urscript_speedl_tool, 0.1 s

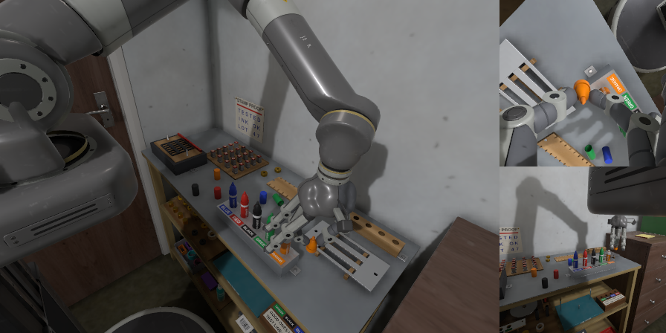R 154 444 375, -4 100 0, -100 -4 0, 14, tips 0 -20 175, 30 104 172, 0 17 177, -30 103 174. Base. Camera 584, 1 55 83, 100 -2 0

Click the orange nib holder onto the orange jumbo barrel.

speedl(in_tool([-0.099, 0.123, -0.062, 0.00, 0.00, 0.00]), a=5)
rq_move(254)
set_thumb([0.000, 0.000, 0.000])
set_index([0.000, 0.000, 0.000])
set_middle([0.000, 0.000, 0.000])
set_ring([0.000, 0.000, 0.000])
set_base([0.000, 0.000, 0.00])
